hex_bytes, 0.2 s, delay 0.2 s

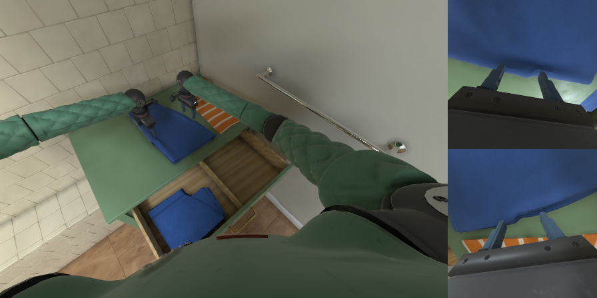R -200 717 727, -9 99 -7, -76 -2 65, 70. L -382 712 596, 0 100 1, 71 0 -70, 70. Base. Camera 1604, 0 83 56, 100 0 0

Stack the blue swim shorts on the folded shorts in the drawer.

7FB80480B8097EF7F55C37F680A80D7F87FF82B5D3800800800
